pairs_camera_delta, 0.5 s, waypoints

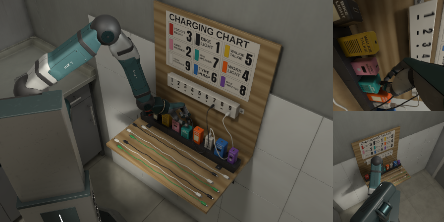R 90 53 1463, 55 78 30, 61 -62 48, 0, tips 13 38 124, 19 58 125, 7 45 63. Base. Camera 1989, 0 -74 -67

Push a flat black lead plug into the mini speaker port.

position x=+0 y=+3 z=+3 rotation rx=+0.0 ry=-0.3 rz=+0.1 thumb thumb_x=+7 thumb_y=+21 thumb_z=-8 index index_x=+1 index_y=-23 index_z=-10 middle middle_x=+0 middle_y=+0 middle_z=+0
